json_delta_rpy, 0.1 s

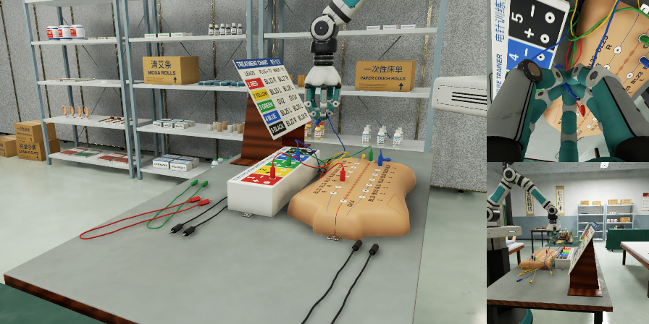R 419 378 204, 0 -1 -100, -98 -18 0, 4, tips 0 -14 144, 9 -6 145, 6 5 144, -3 8 144, -12 -2 145. Base. Camera -628 981 395, 91 -31 -27, -32 -95 -1

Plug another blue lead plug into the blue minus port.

{"arm": {"position": {"x": -4.9, "y": 10.9, "z": -13.1}, "rotation": {"roll": 0.0, "pitch": 0.0, "yaw": 5.1}, "grip": 0.16}}
